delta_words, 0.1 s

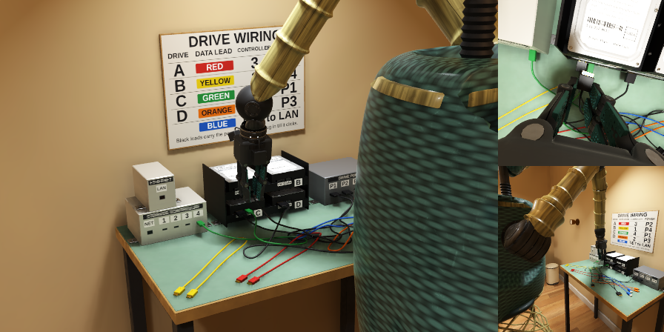R -11 506 1395, -6 99 15, 93 0 38, 23. Base. Camera 619, -1 30 95, 100 3 0

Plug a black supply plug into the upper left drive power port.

R left 8 down 3 away 3 ccw 3 close 8 B500500500
